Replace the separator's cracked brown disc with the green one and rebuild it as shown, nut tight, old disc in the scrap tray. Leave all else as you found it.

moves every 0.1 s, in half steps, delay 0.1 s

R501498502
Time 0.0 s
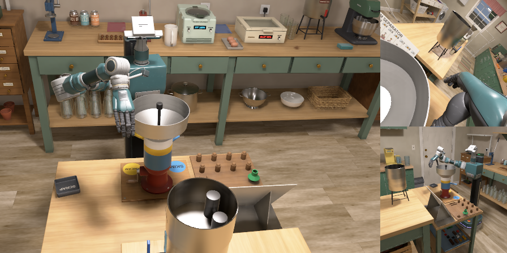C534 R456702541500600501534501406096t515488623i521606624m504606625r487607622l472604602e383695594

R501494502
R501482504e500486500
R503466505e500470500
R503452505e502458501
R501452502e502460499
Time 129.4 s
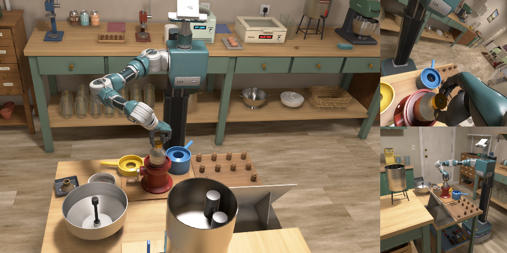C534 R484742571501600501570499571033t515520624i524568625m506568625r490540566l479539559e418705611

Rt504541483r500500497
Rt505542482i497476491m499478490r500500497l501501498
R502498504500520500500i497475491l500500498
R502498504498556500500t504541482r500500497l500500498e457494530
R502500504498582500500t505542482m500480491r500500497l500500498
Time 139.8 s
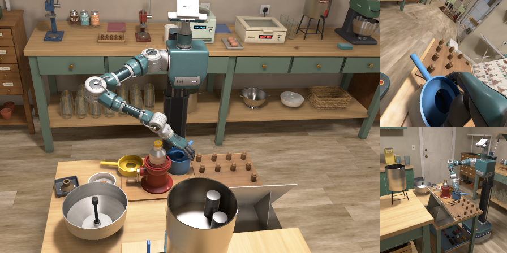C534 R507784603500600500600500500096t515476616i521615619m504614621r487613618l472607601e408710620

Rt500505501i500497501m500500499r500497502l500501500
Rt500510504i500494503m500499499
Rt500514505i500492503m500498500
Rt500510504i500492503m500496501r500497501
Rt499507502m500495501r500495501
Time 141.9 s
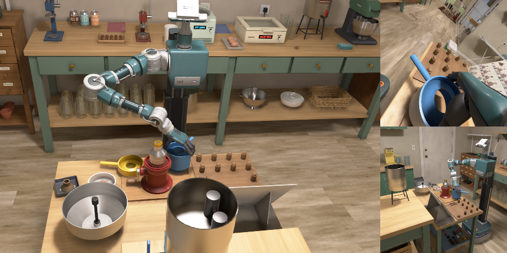C534 R507775602500600500600500500096t515480618i521614619m504613621r488609620l472605602e406707620

R502410504
R502398504e492456505
R502396504e494454503
R502396502e495458506
R502398502
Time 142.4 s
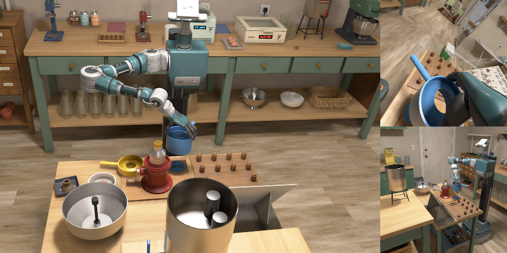C534 R506750603500600500600500500096t515479618i521614619m504613622r487608620l472605602e404697622

R496398496
R489402485502502500500
R473416465502506500500
R461434446502508500500
R448458431502510500500e489488515
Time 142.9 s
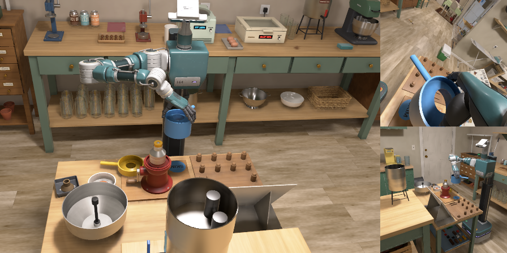C534 R502725597500600500600500498096t515479618i521614619m504613622r487608620l472605602e403689623

R443478423502512500500
R441492420502512500500
R443502423502512500500
R454514436500510500500
R466530453500506500500
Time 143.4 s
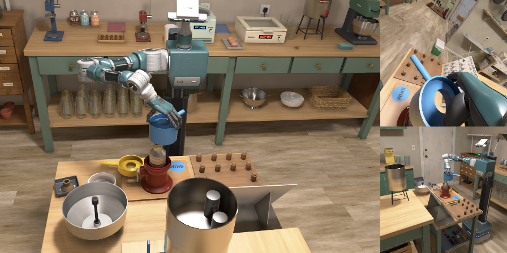C534 R487722576501600503599499487096t515479618i521614619m504613622r487608620l472605602e401688626

R482554476500504502500
R495572493
R502582502t499505502i499493503r501495502e496524504
R504580502e496522504
R502564502e498518502
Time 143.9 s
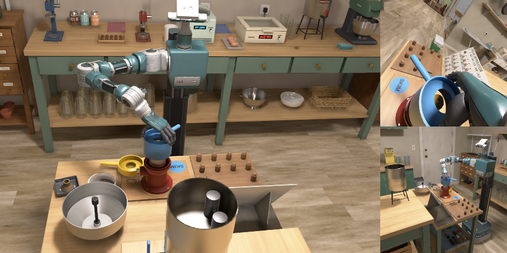C534 R483740571500600503599500485096t515479618i521614619m504613622r487608621l472605602e400694626

R502544504e498512502
R502520502
R502506502
hold
hold
R504498504500500498500
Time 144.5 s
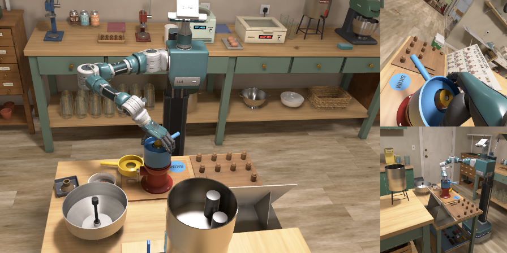C534 R483748571500600503599500485096t515479618i521614620m504613622r488608621l472605602e400697626

R504502504500498498500
R504508504
R502514502
R502516502
R502514502
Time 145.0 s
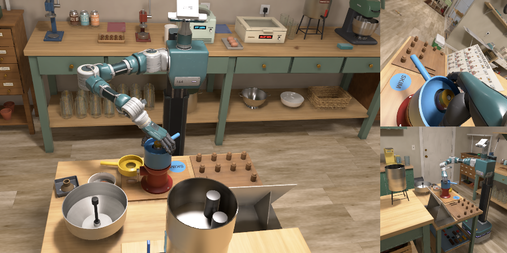C534 R483750571501600503599499486096t515479618i521614620m504613622r488608621l472605602e400697626

hold
hold
R502500502
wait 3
Rt496503501i499496501m500498500r500498501l500501500
Rt499500500i500500501m500500501r500500501
Rt500499499i500501499m500501499r500501499
Rt499499499i500501499m500502499r500501499l500502499
Rt500498499i500501499m500502498r500502498l500502498
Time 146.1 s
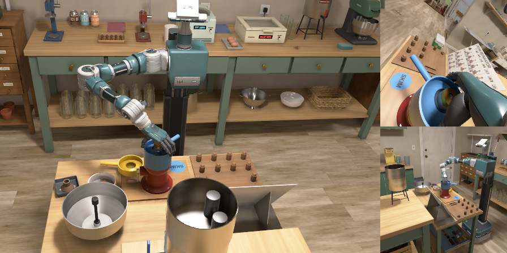C534 R483752571501600503599499486096t515477617i522616619m504614621r487609621l472605602e400698626

Rt500497498i500503498m500503498r500503498l500503498
Rt500494496i500506495m500507495r500509494l501506496
Rt499495496i499504496r500511492l500511491
Rt500498499r500509494
Rt500501500l499507494
